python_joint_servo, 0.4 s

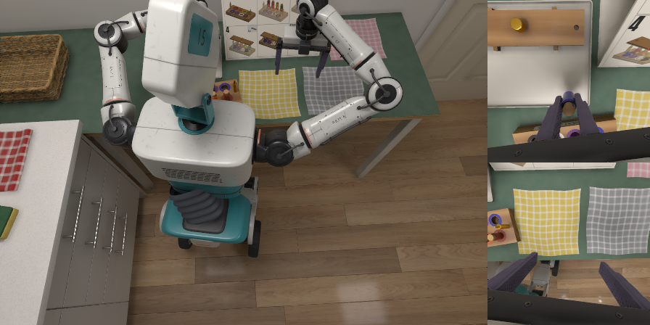R joints 143 58 -108 107 -55 108 -129, 356 -285 217, 0 0 -100, 0 -100 0, 128. L joints 109 19 -98 80 108 -91 77, 503 75 77, 0 0 -100, 30 -95 0, 25. Torso joints 205. Base. Camera -346 -195 1002, 40 6 -92, 12 -99 -2
right.servo_j([2.491, 1.006, -1.877, 1.869, -0.964, 1.888, -2.256])
right.gripper.move(0.128)
left.servo_j([1.900, 0.336, -1.719, 1.394, 1.884, -1.586, 1.342])
left.gripper.move(0.025)
torso.move(0.205)
base.move(0.000, 0.000, 0.000)

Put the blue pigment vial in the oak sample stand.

right.servo_j([2.491, 1.006, -1.877, 1.867, -0.963, 1.888, -2.257])
left.servo_j([2.020, 0.277, -1.658, 1.364, 1.983, -1.697, 1.389])
left.gripper.move(0.018)
